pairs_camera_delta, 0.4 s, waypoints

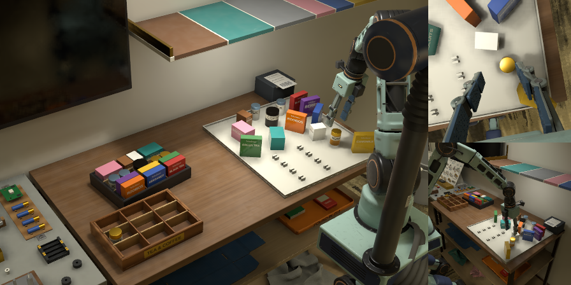R 422 -86 1986, -13 73 68, 81 -31 49, 59. Base. Camera 1163, 3 -83 -56

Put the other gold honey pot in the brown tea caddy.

position x=+12 y=+5 z=+16 rotation rx=-0.1 ry=+0.3 rz=-0.4
